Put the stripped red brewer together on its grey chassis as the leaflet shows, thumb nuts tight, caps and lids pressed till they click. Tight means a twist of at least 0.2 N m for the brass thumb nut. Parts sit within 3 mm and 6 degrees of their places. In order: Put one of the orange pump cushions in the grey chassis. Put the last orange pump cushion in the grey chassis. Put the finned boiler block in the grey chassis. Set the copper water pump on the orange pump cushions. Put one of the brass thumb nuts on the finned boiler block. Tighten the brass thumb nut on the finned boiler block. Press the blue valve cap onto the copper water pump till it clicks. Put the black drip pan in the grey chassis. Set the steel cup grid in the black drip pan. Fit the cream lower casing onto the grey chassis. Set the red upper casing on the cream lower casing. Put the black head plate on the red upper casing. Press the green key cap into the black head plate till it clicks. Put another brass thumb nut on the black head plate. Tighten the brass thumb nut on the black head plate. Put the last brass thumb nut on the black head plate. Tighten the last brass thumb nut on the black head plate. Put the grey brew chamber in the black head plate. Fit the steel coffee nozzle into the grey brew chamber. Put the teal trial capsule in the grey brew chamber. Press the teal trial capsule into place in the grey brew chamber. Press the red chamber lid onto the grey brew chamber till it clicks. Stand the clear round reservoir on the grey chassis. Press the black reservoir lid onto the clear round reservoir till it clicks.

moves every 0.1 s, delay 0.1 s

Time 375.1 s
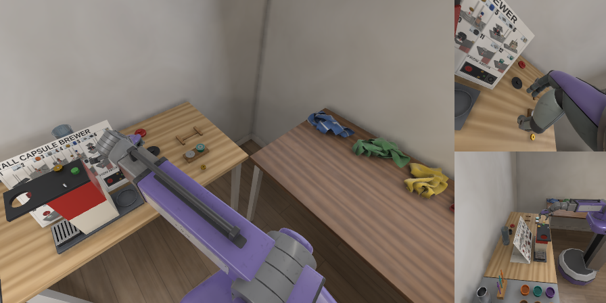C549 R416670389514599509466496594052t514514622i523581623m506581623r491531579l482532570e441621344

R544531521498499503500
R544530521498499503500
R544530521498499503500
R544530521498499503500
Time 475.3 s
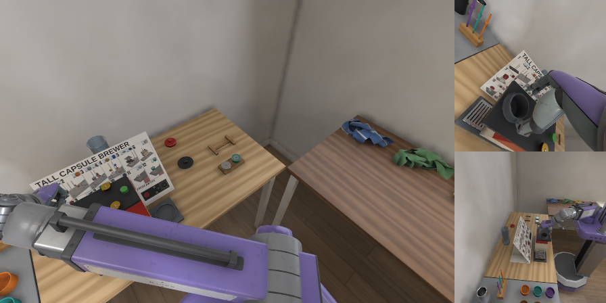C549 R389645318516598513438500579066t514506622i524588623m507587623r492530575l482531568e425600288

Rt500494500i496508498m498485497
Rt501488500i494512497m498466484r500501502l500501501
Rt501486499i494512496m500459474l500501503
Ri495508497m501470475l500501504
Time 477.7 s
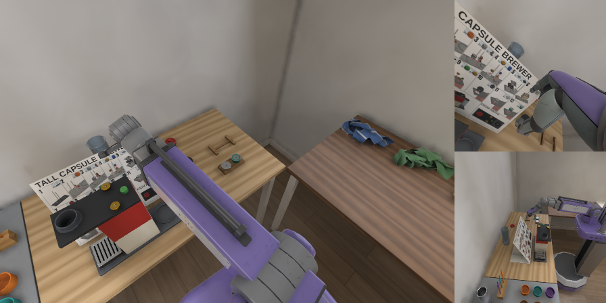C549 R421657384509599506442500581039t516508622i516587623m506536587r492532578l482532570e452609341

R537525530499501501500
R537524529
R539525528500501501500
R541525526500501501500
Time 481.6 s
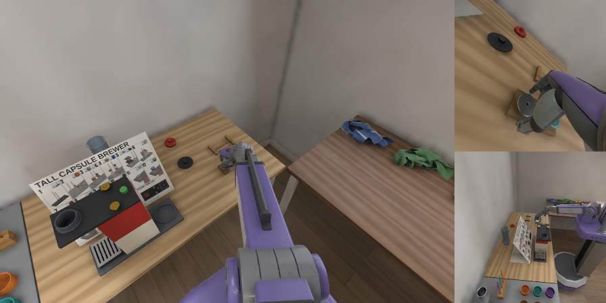C549 R501720417500600500447500585034t515510622i515583623m506536587r492532578l482532570e520661372

Rt500503500
Rt500503500i500494500
Rt500503500
Rt500504500i500502500
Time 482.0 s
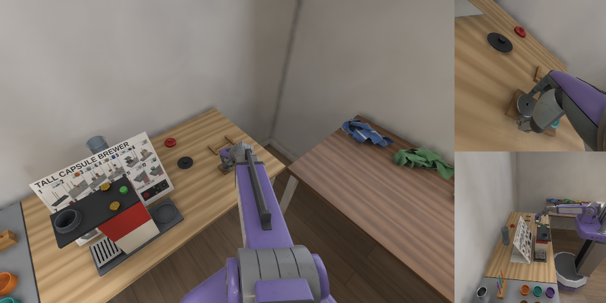C549 R501720417500600500447500585027t515513622i515575623m506536587r492532578l482532570e520661372

Rt500504500i500502500
Rt500501500i500498500
Rt500506499i500493500m500499497r500499498l501500499
Rt501508498i501490499m501498496r500499496l501499496
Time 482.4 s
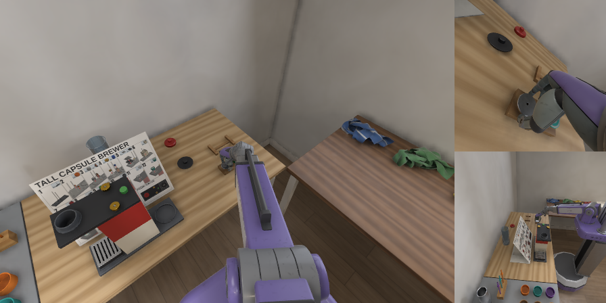C549 R501719417500600500447500585025t515516622i515575623m506536586r492532578l482532570e520661372

Rm501498496l502499496
Rt500510499i501490499m500498496r500499496l502499496
Rm500498496r500499496l501500496
Rm500499496r500499496l501499496
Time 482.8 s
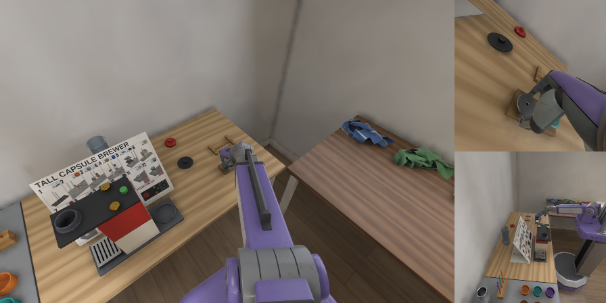C549 R501720417500600500447500585022t515516622i515574623m507533581r492530573l483531564e520661372

Ri501491499m500499496r500499496l501499496
Rt501510498m500499496r500499496l501500496
R501498499m500499496r500499496
R501487499m500499496r500499496
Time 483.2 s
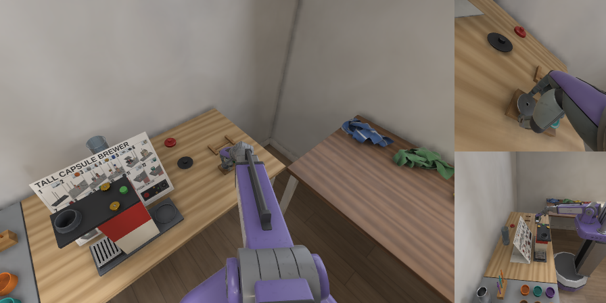C549 R501719417500600500447500585022t515516622i515574623m507532577r492529569l484530559e520661372

R498475499500499500500m500500496r500500496l500500498
R485469497500496500500
R470466493500493500500t501509499m500500498r500500496l500501499
R460467490500491500500m500501498
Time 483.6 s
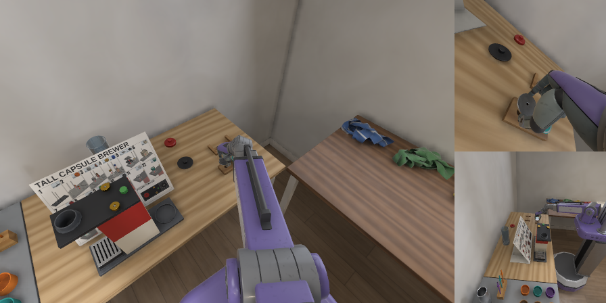C549 R496709416500600500444500583021t515517622i515575623m507532572r492529566l484530557e518653371

R456469488500489500500
R455470486500488501500
R455470484500488501500
R455469482499489501500
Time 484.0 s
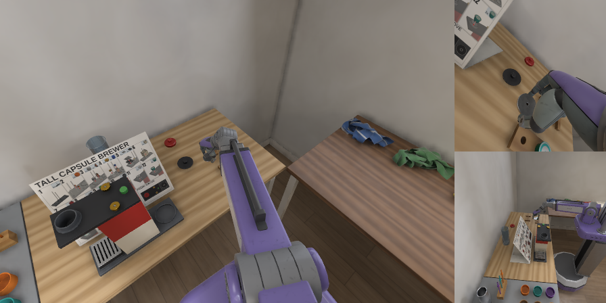C549 R478696411500600500431500573022t515516622i515574623m507533570r492529564l483531556e506642369

R456470482499489501500
R457470481500488501500
R457470479500488501500
R457470477499488501500
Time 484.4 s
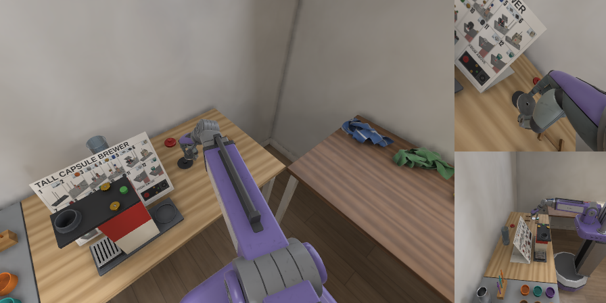C549 R456681402501600500419500558022t515516622i515574623m507533570r492529564l483531556e490629365

R459470476499489501500
R460469473500489501500
R462470471500488501500
R464470470499488501500
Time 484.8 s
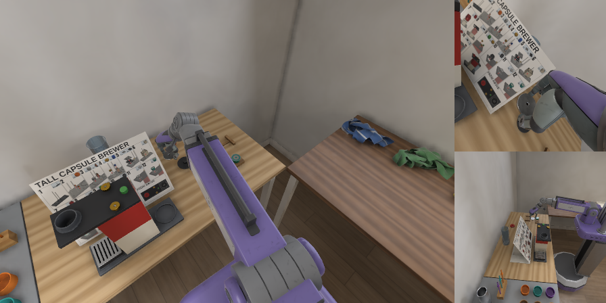C549 R441670392501600500411500546022t515516622i515574623m507533570r492529564l483531556e480622361

R465470468499488501500
R466470467499489501500
R466470466499488501500
R467469465500488501500
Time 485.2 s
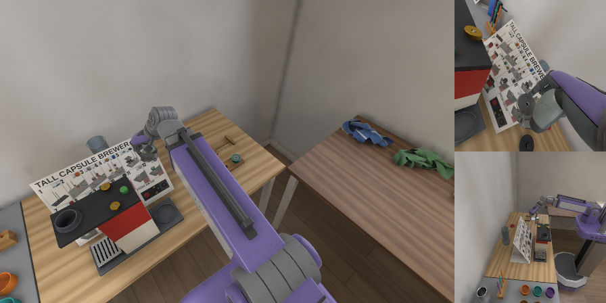C549 R424656377500600500404500528022t515516622i515574623m507533570r492529564l483531556e467609353

R468469465500488501500
R470470464499489501500
R471471462499488501500
R472474459499488501500
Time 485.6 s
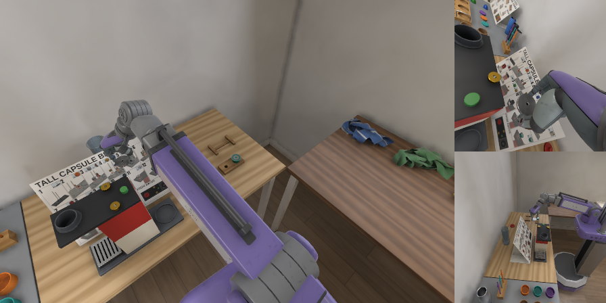C549 R412645363500600501401500514022t515516622i515574623m507533570r492529564l483531556e458601346

R472478457499487501500
R473485454499487501500
R474491451499486500500
R476495450499486500500
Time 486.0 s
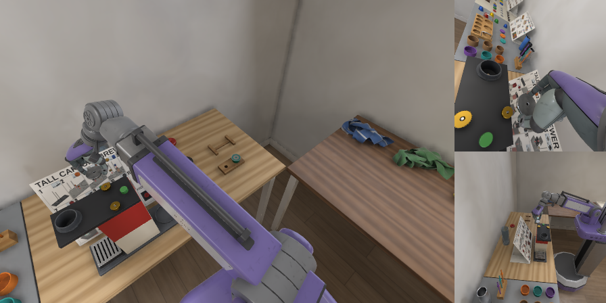C549 R399637342500600500400500492022t515516622i515574623m507533570r492529564l483531556e446594333

R477498449499486501500t502509498m500500499
R481502451499487501500
R485505457499489501500
R490510469499492501500
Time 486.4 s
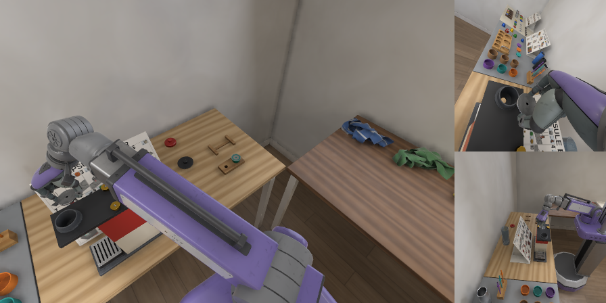C549 R390637322500600500403500474022t516516622i515574623m507533570r492529564l483531556e437594321

R495514481499495500500
R499510493
hold
hold
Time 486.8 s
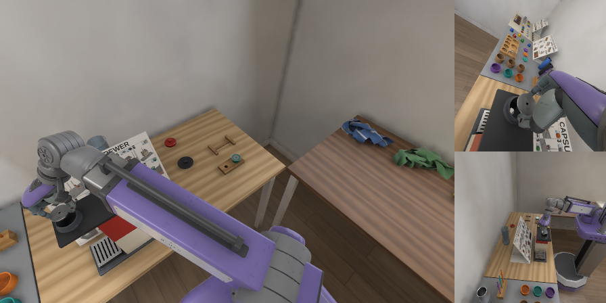C549 R388641317500600500405500470022t516516622i515574623m507533570r492529564l483531556e436597318

R501499500
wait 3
R502499501
hold
R502499500
Rt500509499
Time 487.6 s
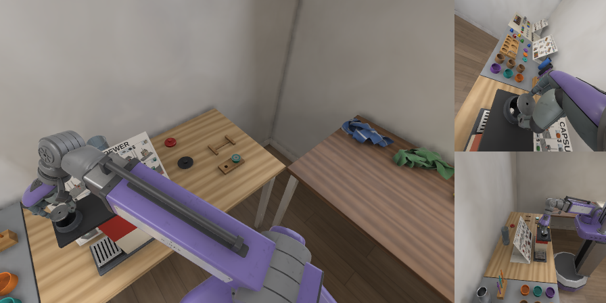C549 R388641317500600499405500470022t516516622i515574623m507533570r492529564l483531556e436597318

hold
R501501500
R501505500
R501507500
R501507500
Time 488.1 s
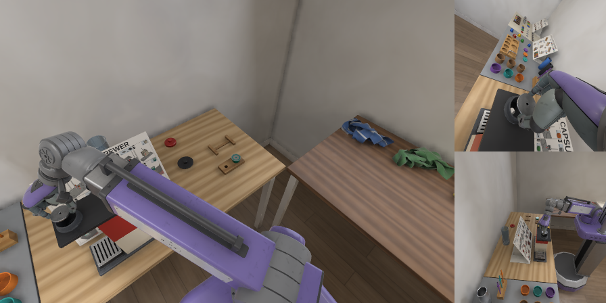C549 R388642317500600500405500470022t516516622i515574623m507533570r492529564l483531556e436598318

R502506500
R502506500
R501506501
R501505501
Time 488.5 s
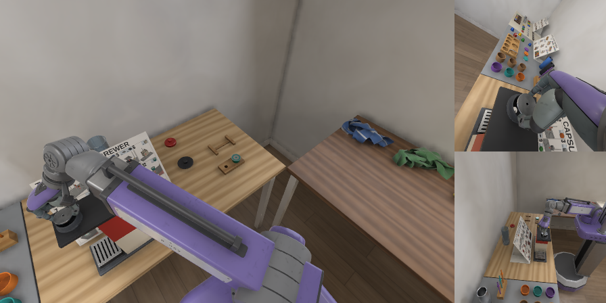C549 R388646316500600499405500470022t516516622i515574623m507533570r492529564l483531556e436601318

R501503500
hold
hold
hold
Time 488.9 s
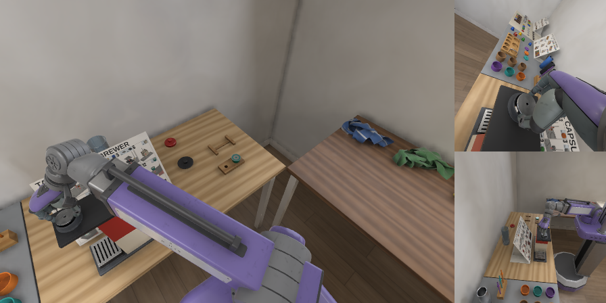C549 R388648316500600500405500470022t516516622i515574623m507533570r492529564l483531556e436603318

R501499500
R500499500500500499500
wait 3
R501499500500499500500t500505500i500495500r500500499
Rt500499500i500499500r500500501
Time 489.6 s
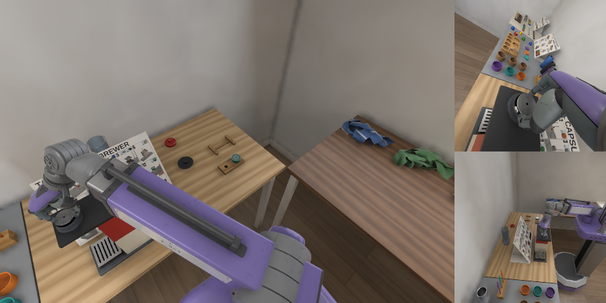C549 R388648316501600500405501470022t516516622i515574623m507533570r492529564l483531556e435602318

R501498501i500501500r499500500
R502497501r500500499
R502497500t500499500i500501500r500500499
R501496500i500502500m500500501r501500500l500500501
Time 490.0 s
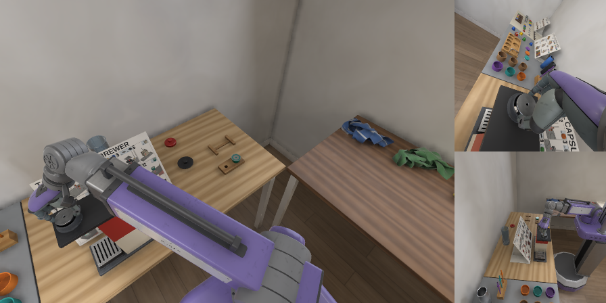C549 R388647317501600500405501469024t516515622i515576623m507533570r492529565l483531556e435602318

R501490500t500496500i500507500m500501508r500500503l499500502
R501484500i500507500m500502509r499502509l499500507
R501481500t500498500m500502509l500500510
R501482500t499500500m499503508r499502508l500501507
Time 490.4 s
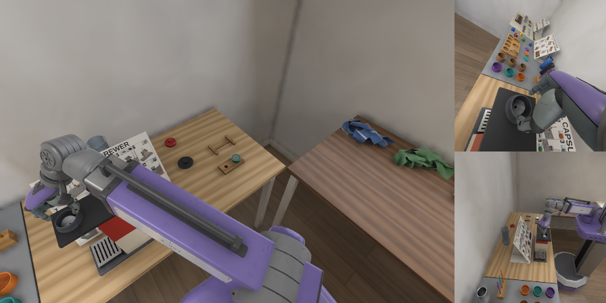C549 R388643316501600500405501469031t516512622i515582623m507533576r492529569l482531559e435599318

R501489500m499502507r500501503l500501504
Rm500501503r500501503l500501502
Rm500501502l500501505
Rm500500502
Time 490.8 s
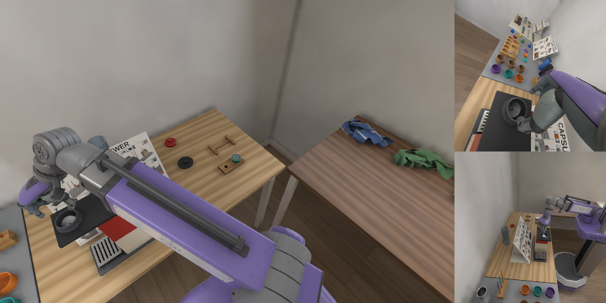C549 R388639316501600500405501469033t515511622i515583623m506536584r492531576l482532567e435595318

Ri500501500l500500502
Rt516508501i500510499m500501503r500500501l500500501
Rt543530495i503530491m498520526r498508517l499501502
Rt553552479i504545479m497573535r494545539l491519526
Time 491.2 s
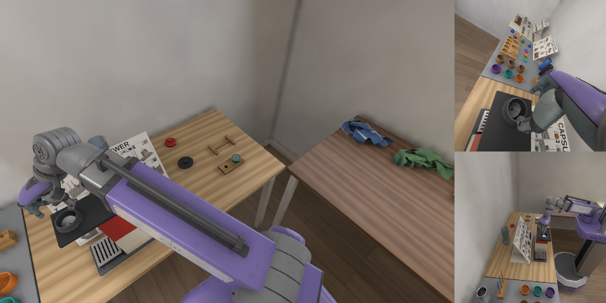C549 R388639316501600500405501469033t525516623i515590622m506537589r492532579l482532570e435595318

Rt535567462i509543472m498599513r492584529l480556531
Rt495567457i509527478m500587484r494592499l477577509
Rt484543471l485562489
R502499501t488516490i502501499m501509493l493530484
